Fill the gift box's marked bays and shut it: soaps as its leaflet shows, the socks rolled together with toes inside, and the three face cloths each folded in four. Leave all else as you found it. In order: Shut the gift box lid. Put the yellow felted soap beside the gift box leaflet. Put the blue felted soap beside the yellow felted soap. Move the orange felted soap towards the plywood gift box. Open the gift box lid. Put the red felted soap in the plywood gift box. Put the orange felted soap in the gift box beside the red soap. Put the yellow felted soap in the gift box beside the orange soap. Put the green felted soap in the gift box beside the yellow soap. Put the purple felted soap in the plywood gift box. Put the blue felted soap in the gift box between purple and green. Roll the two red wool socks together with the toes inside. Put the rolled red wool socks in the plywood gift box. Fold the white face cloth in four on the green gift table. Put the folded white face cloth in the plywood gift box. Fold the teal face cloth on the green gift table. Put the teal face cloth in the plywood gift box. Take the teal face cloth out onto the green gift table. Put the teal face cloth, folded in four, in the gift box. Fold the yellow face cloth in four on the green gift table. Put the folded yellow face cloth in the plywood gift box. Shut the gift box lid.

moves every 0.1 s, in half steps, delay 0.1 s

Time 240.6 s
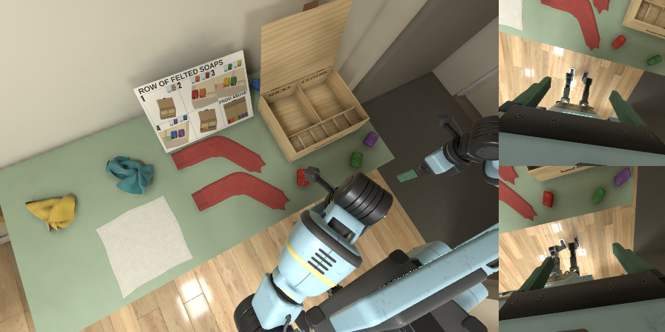C571 R638658306500600501587500549110e702632271 L561655273501600499587499549110e524636216

hold
B503502500
B512506500
B525511500
B536517500
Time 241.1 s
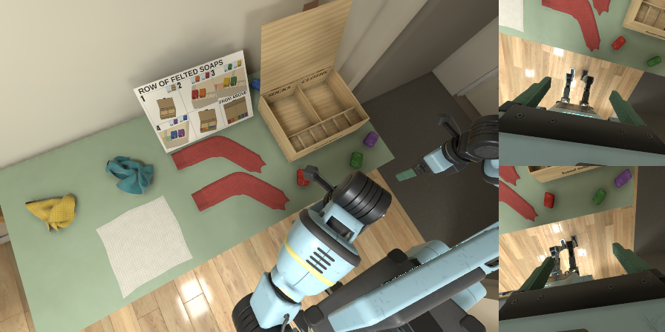C571 R636658307499600501587500549110e700632272 L559654275500600500587500549110e522636217

B545522500
B551525500
B554526500
B555526500
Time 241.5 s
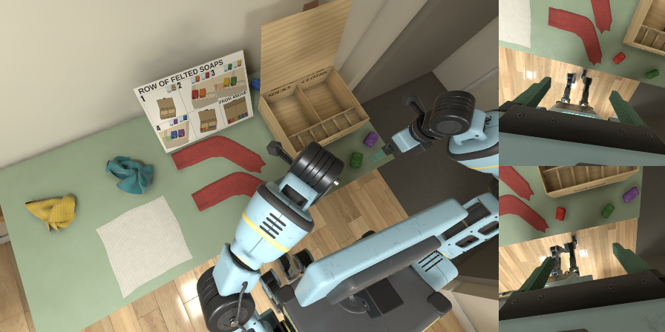C571 R617658321500600501587500549110e683632285 L539655288501600500587500549110e505636229

B552525500
B547522500
B539519500
B529514500
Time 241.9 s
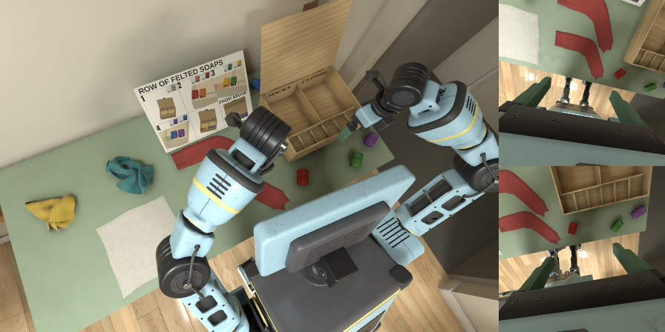C571 R596659336500600501587500549110e661632299 L518655303501600499587499549110e484636244

B518508500
hold
hold
hold
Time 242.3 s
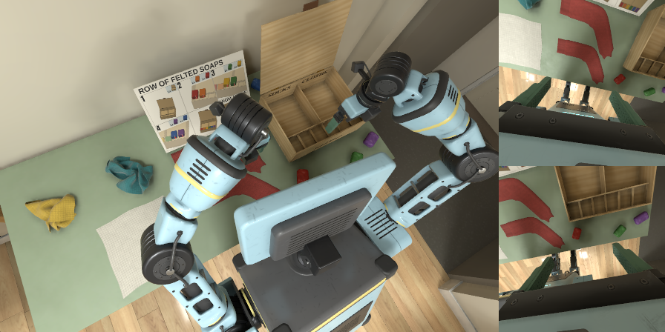C571 R590659340500600501587500549110e653632305 L513655308501600499587499549110e476636250

hold
hold
hold
hold
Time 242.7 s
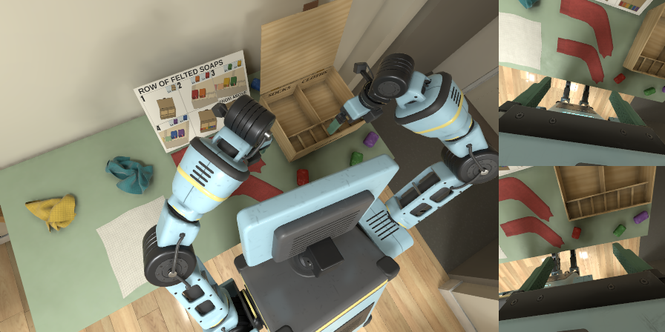C571 R591659340500600501587500549110e654632305 L513655307501600499587499549110e476636250

hold
hold
hold
R496500517505500502480 L481514491503498501500
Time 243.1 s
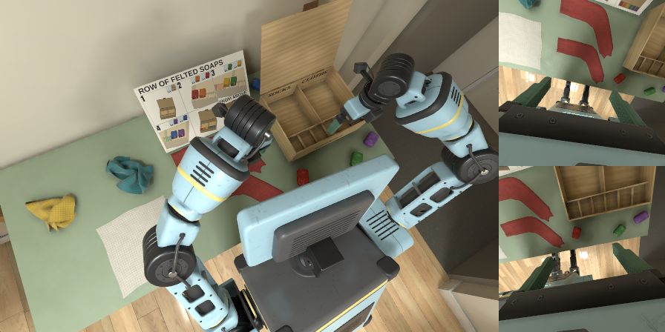C571 R591658339500600501587500549110e654632305 L513655307501600499587500549110e476636250

R495500535511500506500 L461530480506496504500
R492498549515500509500 L443544468507496506500
R490498558517500510500 L434552461507496506500
R490498563520500511500 L429554460509494507500e425526436
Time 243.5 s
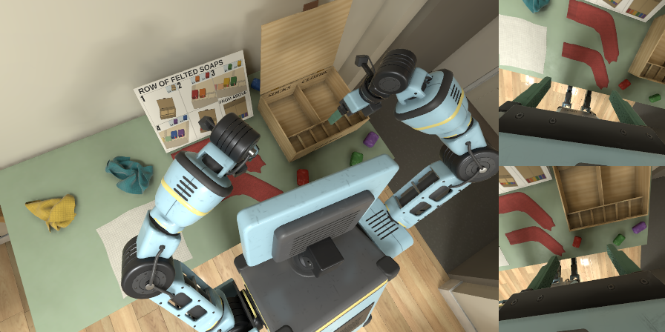C571 R589658348495599509587500549090e654632306 L504662302498600504586500551110e466638244

R490498563520500511500 L428554459509494507500e431526434
R490496563520500511500 L429554456509494507500e430542443
R490496563520502511500 L430554458509494507500e433556448
R490498563520502511500 L429554456509494507500e440554441
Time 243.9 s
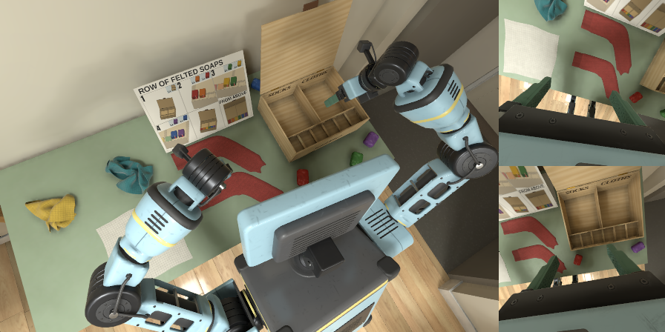C571 R588657360488597522587500549090e654634309 L490673294493599510584500554110e450646231

R490498563520500511500 L431552455509494507500e450548432
R491496562522500510500 L432552453509494507500e456546427
R491496562522500510500 L432552453508494508500e463548427
R489496561520500511500 L432552453508494508500e463562429
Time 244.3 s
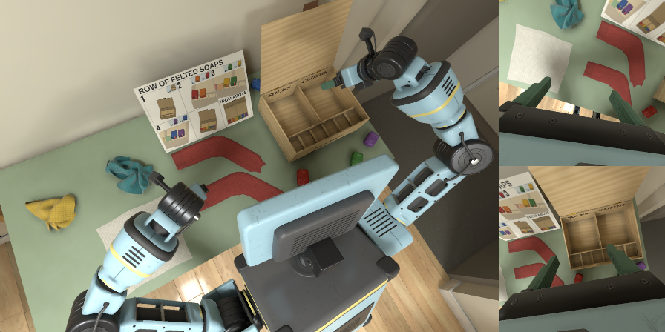C571 R585657376479590539588499548090e654636311 L472686283486597519581500559110e437657216

R490496563520500511500 L430554453509494507500e468572429
R490494563520500511500 L430550453509494507500
R491494562520500511500 L433550450509494507500
R491494560520502511500 L434550447508490508500
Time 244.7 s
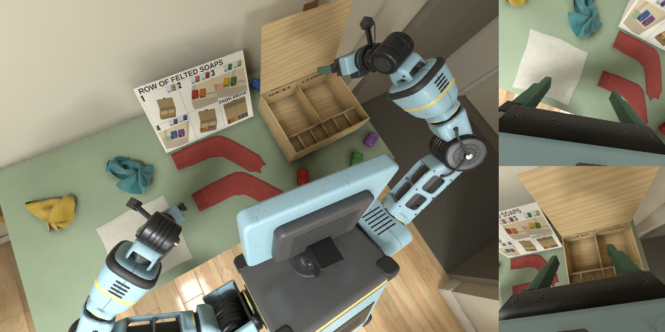C571 R583656390472581552588499548090e653638315 L457698272480595525578500562110e430672200

R491496560520502511500 L435550443505488507500
R491494562520500511500 L438550439504486505500
R491494562520500511500 L443548437504486505500
R491494560520500511500 L446546434505486507500
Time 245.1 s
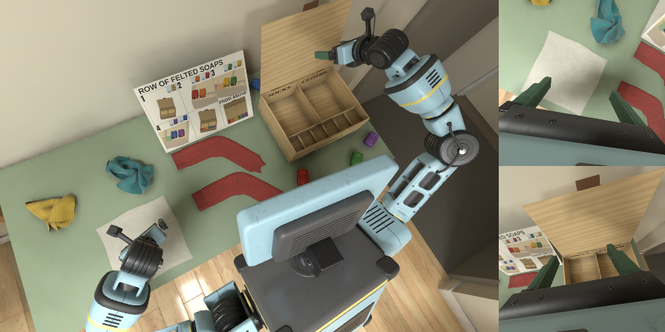C571 R582654404466570563588499547090e652641318 L442709260474593527572500569110e430685180

R491494560520500511500 L448546428505484507500
R491494560520500511500 L451546425502484506500
R491494560520500511500 L453544424502486506500
R491494560521500513500 L457544423504486505500
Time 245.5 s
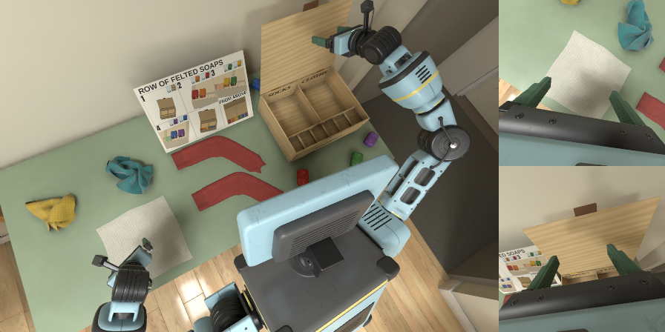C571 R580653418461557573588500547090e650644322 L431719244466590527564501577110e438697160

R493494560521500513500 L459542422504486505500
R493494560520502511500 L458542420505486507500e576542429
R492494558519502509500 L461540423505486507500e577542440
R493494546516500508500 L470532439503490503500e560532457
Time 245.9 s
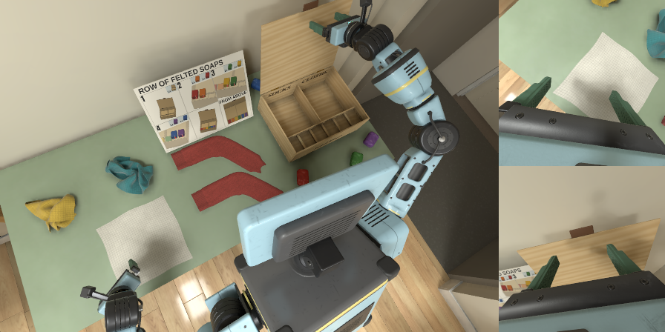C571 R578652431457541580588500547090e647648327 L421729226460588526555500584110e453706142

R496496532511500506500 L480520458501494502500
R498500516 L491510478501496502500
R499496503503500501500
hold
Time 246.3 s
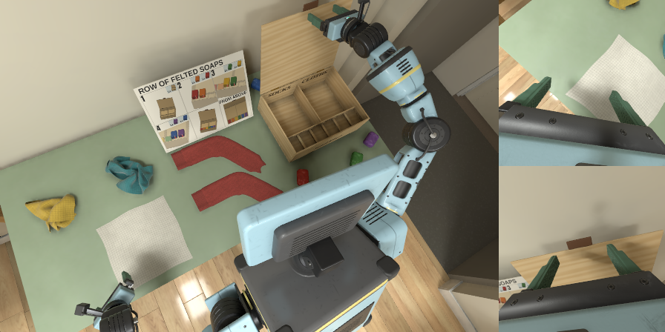C571 R577651437456534583588500547090e644651330 L417733219457587526551500586110e463711135

hold
R485508526
R468516553
R461522562
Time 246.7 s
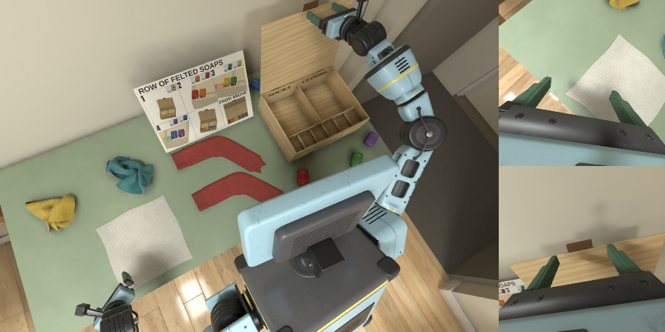C571 R577651439456534583588500547090e642651331 L417733218457586526551500586110e463711135

R466516558
R482508534
hold
R502498499
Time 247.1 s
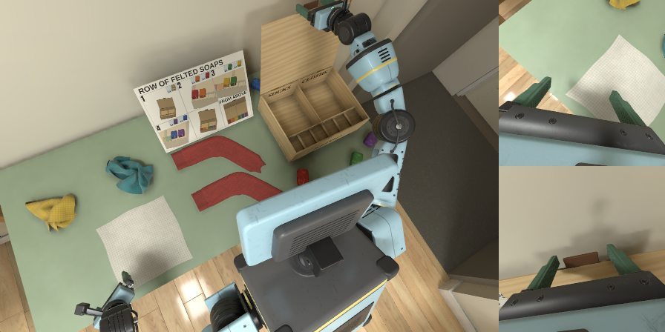C571 R570655451456534583588500547090e626658339 L417733219457587526551500586110e463711135

hold
R500500500500500500497
R500500500
R500500500500500500497
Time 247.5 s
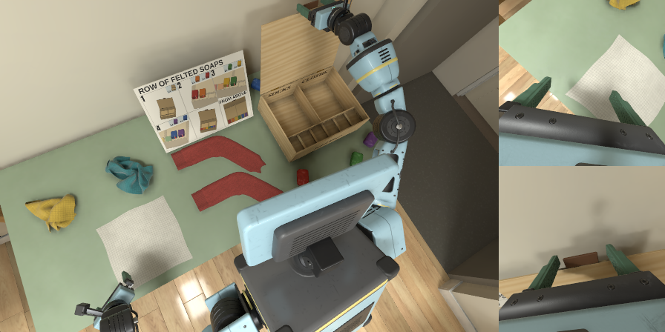C571 R570655450456534583588500547087e627658338 L417733219457587526551500586110e463711135

hold
R500500500500500500497
hold
R500500500500500500497
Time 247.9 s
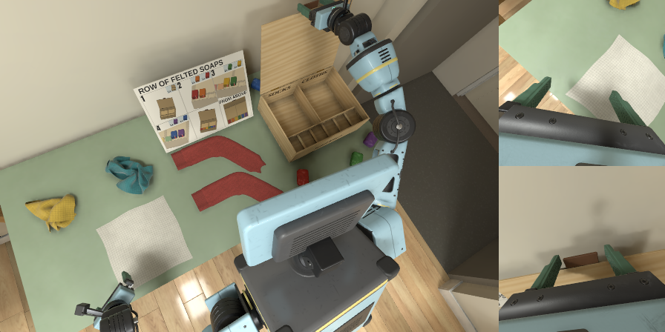C571 R570655450456534583588500547081e626658339 L417733219457587526551500586110e463711135

hold
R500500500500500500497
hold
R500500500500500500497
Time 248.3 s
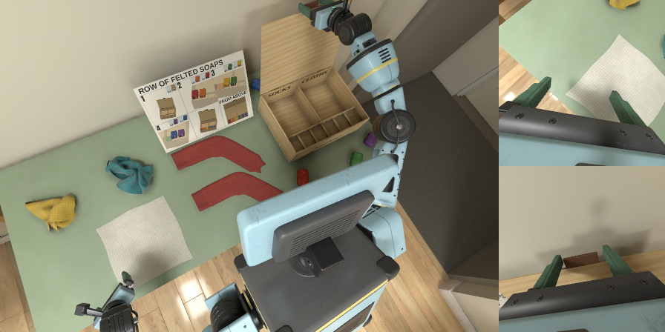C571 R570655450456534583588500547075e627658339 L417733219457587526551500586110e463711135

hold
R500500500500500500497
hold
R500500500500500500497
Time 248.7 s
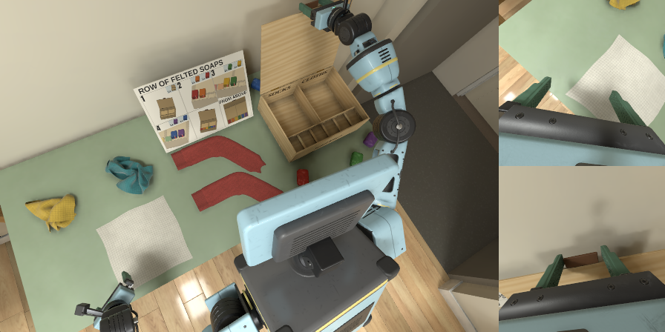C571 R570655450456534583588500547069e627658339 L417733219457587526551500586110e463711135

hold
R500500500500500500497
hold
R503500501500500500497
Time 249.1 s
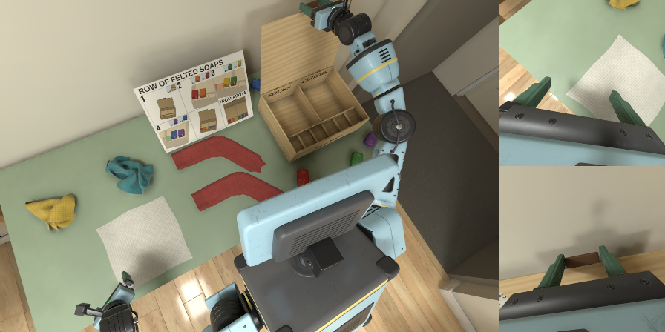C571 R569655450456534583588500547063e626658339 L417733219457587526551500586110e463711135

hold
R503502501500500500497
hold
R503502501500500500497
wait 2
R509498485497500499500
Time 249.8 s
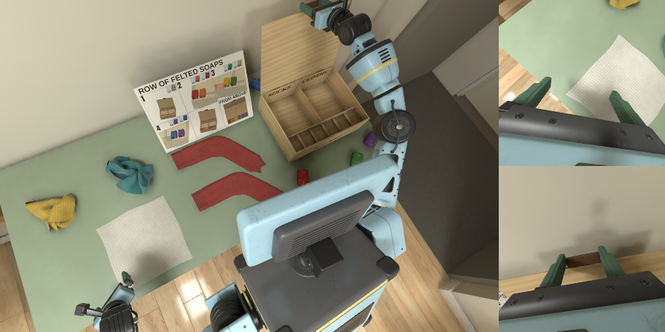C571 R569655450455534583588500547060e627658339 L417733219457587526551500586110e463711135

R517494469495500498500
R526492454492500497500
R531492444491500495500
R533494440491500493500
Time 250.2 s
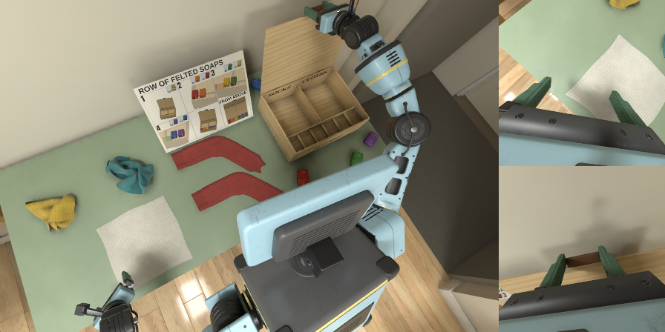C571 R572653444456537582588501547060e634654335 L417733219457587526551500586110e463711135

R533498440491498493500
R532500441491498495500
R532504441491498495500
R533506440491500493500
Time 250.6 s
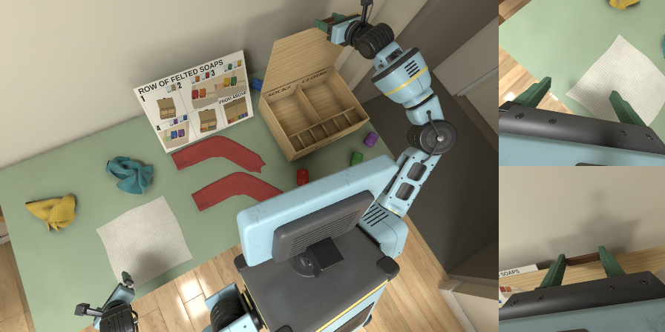C571 R580652429458544579588501547060e647649328 L417733219457587526551500586110e463711135

R533508440491500493500
R532512443491498495500
R532514443491498495500
R532516443491500495500
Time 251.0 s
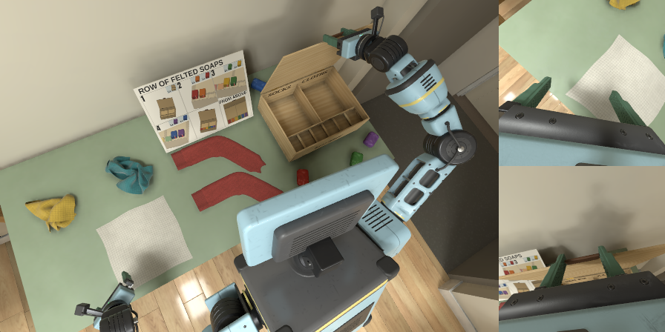C571 R587654418459550576588500547060e659649321 L417733219457587526551500586110e463711135

R531520444491500495500
R531522444491500495500
R531526444491500493500
R529528445491498493500
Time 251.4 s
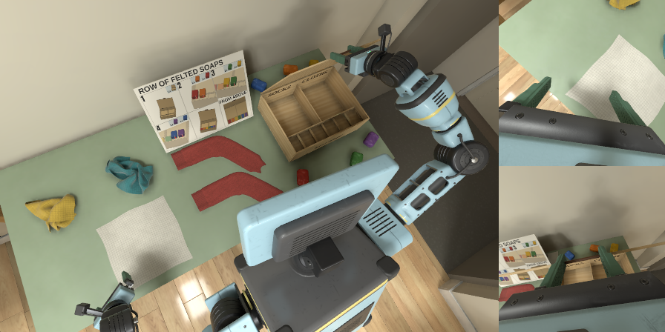C571 R594659404462557573589500546060e669652315 L417733219457587526551500586110e463711135

R529530445491498493500
R528532447491500495500
R527534450491500495500
R527538450491498493500
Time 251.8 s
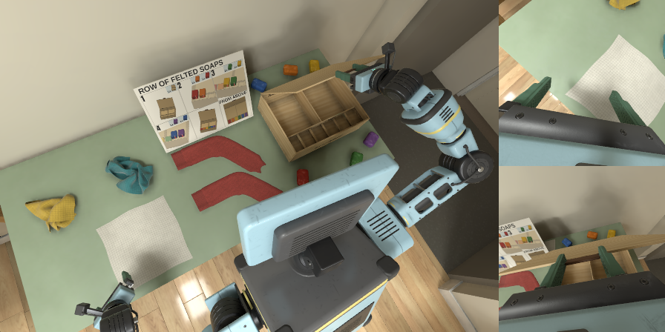C571 R600667392464562569589500546060e678658311 L417733219457587526551500586110e463711135

R527540450491498493500
R524544453491500495500
R523546456490500496500
R521550457490498496500
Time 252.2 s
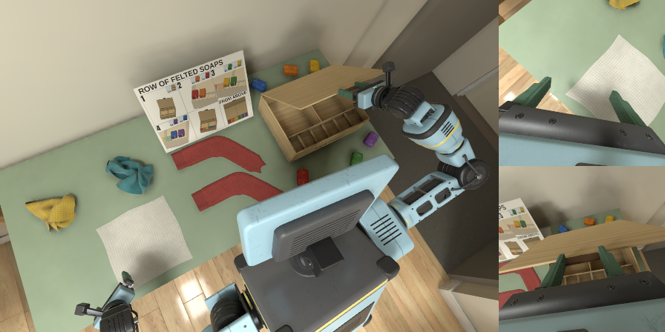C571 R606677381466568565589500547060e685668309 L417733219457587526551500586110e463711135

R522552458490498496500
R519554462490500496500
R518556464490500496500
R516558465491498495500
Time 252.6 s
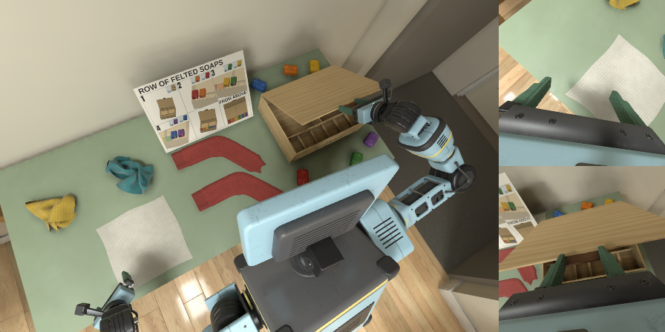C571 R611688373468573560589500546060e689682309 L417733219457587526551500586110e463711135

R515560468491498495500
R514562470490498496500
R513562473490498496500
R510564476490498496500
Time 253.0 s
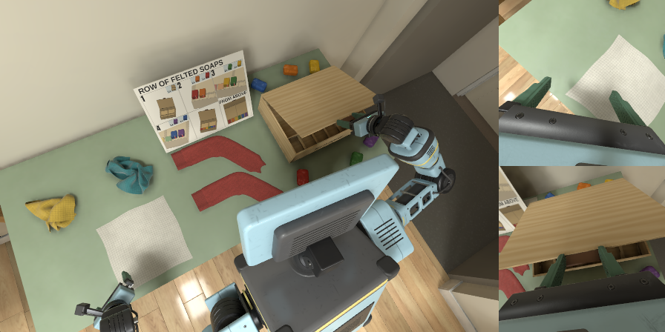C571 R614702367471578556589499546060e689700311 L417733219457587526551500586110e463711135

R509566479490498496500
R507566482490498496500
R506568484490498496500
R505568487490498496500
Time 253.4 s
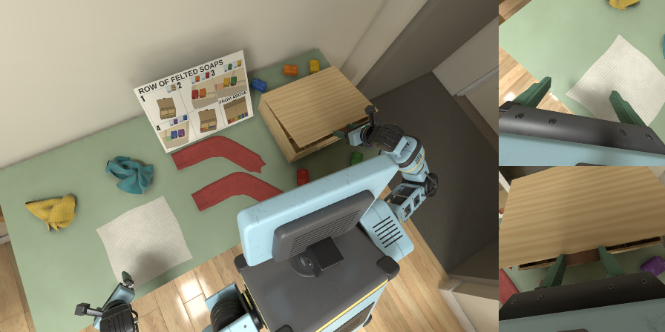C571 R616716363474582551589499546060e687715310 L417733219457587526551500586110e463711135

R504564490490498496500
R501552493492498497500
R500536496495498498500
R501518497
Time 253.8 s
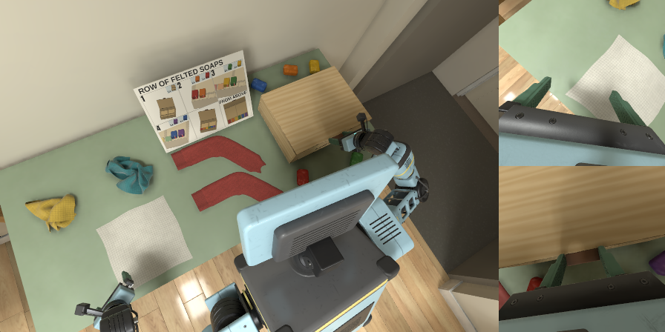C571 R617728361476585546589500546060e686725307 L417733219457587526551500586110e463711135

hold
R501504497497498499500
hold
R499504498497498499516
hold
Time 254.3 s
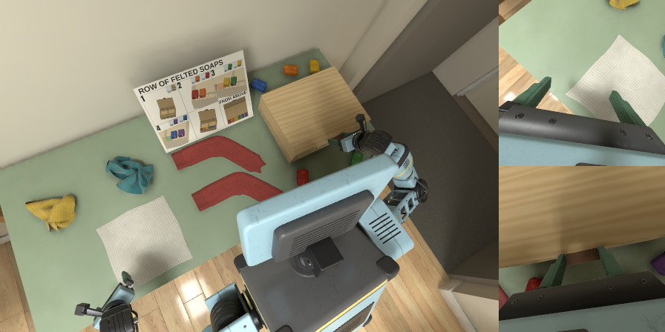C571 R617730361476586546589500546060e686727306 L417733219457587526551500586110e463711135

hold
hold
hold
hold
R504478498
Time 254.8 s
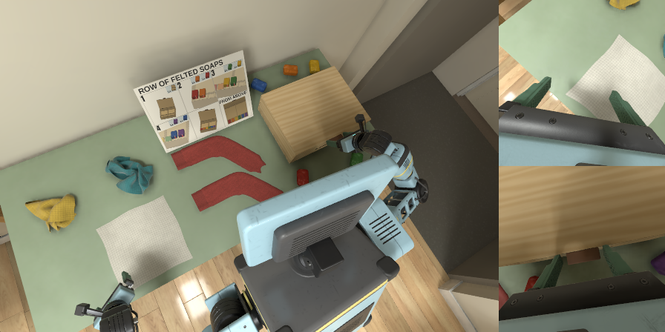C571 R617730361476586545588500547076e686726306 L417733219457587526551500586110e463711135

R503452497497500499500
R500442500490506498500
R496446506481510495500
R492458512478512494500
